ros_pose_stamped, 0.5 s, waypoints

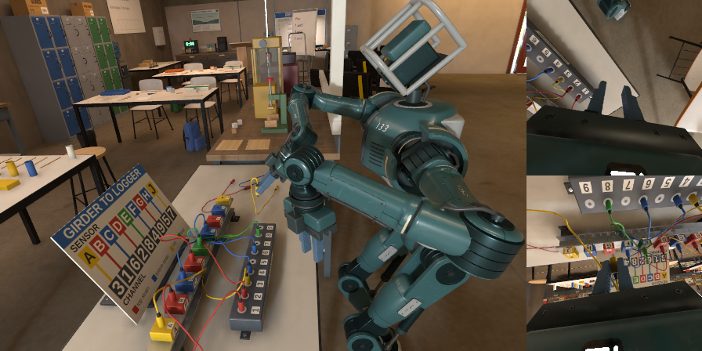R 477 90 212, 66 13 -74, -20 98 -1, 13. L 322 406 225, -8 -6 -100, -64 77 0, 29. Base. Camera 333 968 672, 14 -90 -42, -99 -12 -6
right_pose: {position: {x: 0.4774, y: 0.0904, z: 0.2120}, orientation: {x: -0.093, y: 0.928, z: 0.032, w: 0.360}}
right_gripper: {position: 0.0126}
left_pose: {position: {x: 0.3221, y: 0.4057, z: 0.2250}, orientation: {x: 0.339, y: -0.940, z: 0.015, w: 0.045}}
left_gripper: {position: 0.0286}
base: {forward: 0.0000, left: 0.0000, turn_left: 0.000}

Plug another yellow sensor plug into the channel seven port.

right_pose: {position: {x: 0.4856, y: 0.1422, z: 0.1081}, orientation: {x: -0.122, y: 0.933, z: 0.039, w: 0.337}}
right_gripper: {position: 0.0005}
left_pose: {position: {x: 0.3221, y: 0.4056, z: 0.2248}, orientation: {x: 0.339, y: -0.940, z: 0.015, w: 0.046}}
